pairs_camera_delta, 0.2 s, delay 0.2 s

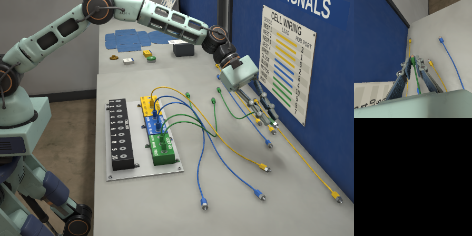R 263 -6 1157, 53 82 -20, -84 50 -20, 15. Base. Camera 687, -3 -89 -45

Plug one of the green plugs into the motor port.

position x=-93 y=-6 z=+3 rotation rx=+29.4 ry=+12.8 rz=-1.7 grip=-15 | base forward=+0 left=+0 turn_left=+0.0
